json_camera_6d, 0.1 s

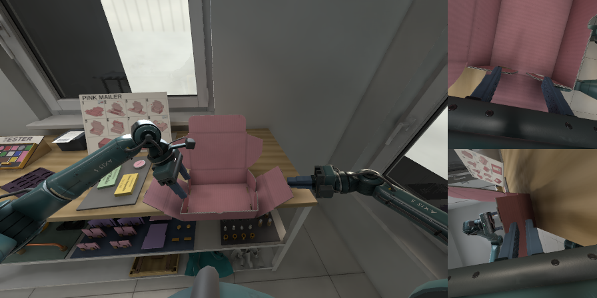R 234 117 520, -93 9 37, 29 78 55, 13. L -129 120 493, 32 76 57, 5 58 -81, 67. Base. Camera 1204, 0 -82 -57
{"right": {"position": [0.234, 0.117, 0.520], "rotation": [0.240, -0.618, 0.748, 0.291, 0.781, 0.552], "gripper": 0.013}, "left": {"position": [-0.129, 0.120, 0.493], "rotation": [0.947, -0.286, -0.145, 0.052, 0.582, -0.811], "gripper": 0.067}, "base": [0.000, 0.000, 0.000]}

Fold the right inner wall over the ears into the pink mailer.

{"right": {"position": [0.222, 0.124, 0.524], "rotation": [0.238, -0.615, 0.752, 0.264, 0.786, 0.559], "gripper": 0.013}, "left": {"position": [-0.130, 0.127, 0.498], "rotation": [0.950, -0.283, -0.135, 0.054, 0.571, -0.819], "gripper": 0.068}, "base": [0.000, 0.000, 0.000]}
